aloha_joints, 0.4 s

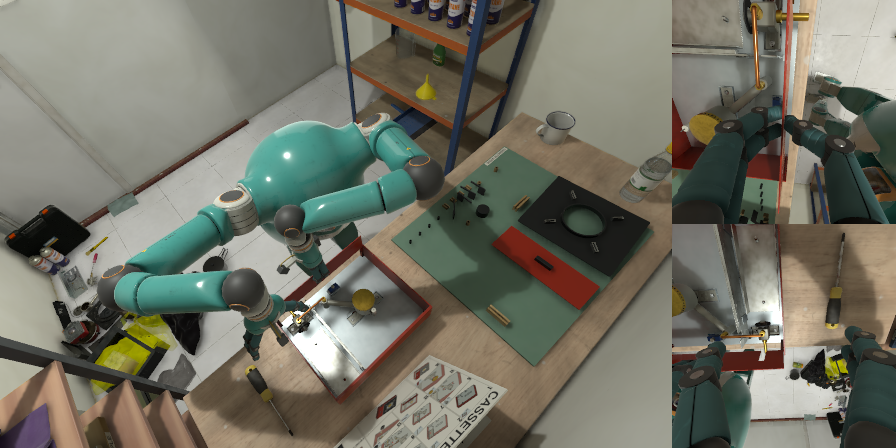R joints 131 91 -79 115 -63 101 -45, 408 -276 198, 0 -1 -100, 18 -98 1, 126, tips 0 -75 145, 12 74 147, -12 74 147. L joints 138 21 -75 103 -71 88 -59, 299 -129 128, 9 2 -100, -98 -16 -10, 0, tips 0 6 144, 12 -6 146, -12 -6 146. Torso joints 411. Base. Camera 727 -192 972, -52 18 -83, 51 85 -13
[2.407, 0.366, -1.301, 1.793, -1.240, 1.533, -1.026, 0.00, 0.000, 0.006, 0.144, 0.012, -0.006, 0.146, -0.012, -0.006, 0.146, 2.286, 1.585, -1.382, 2.008, -1.091, 1.765, -0.792, 1.00, 0.000, -0.075, 0.145, 0.012, 0.074, 0.147, -0.012, 0.074, 0.147, 0.411, 0.000, 0.000, 0.000]

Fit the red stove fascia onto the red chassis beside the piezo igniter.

[2.408, 0.363, -1.305, 1.792, -1.240, 1.531, -1.003, 0.00, 0.000, -0.023, 0.125, 0.012, 0.019, 0.131, -0.012, 0.022, 0.129, 2.286, 1.585, -1.382, 2.008, -1.091, 1.765, -0.792, 1.00, 0.000, -0.076, 0.145, 0.012, 0.074, 0.146, -0.012, 0.074, 0.146, 0.411, 0.000, 0.000, 0.000]
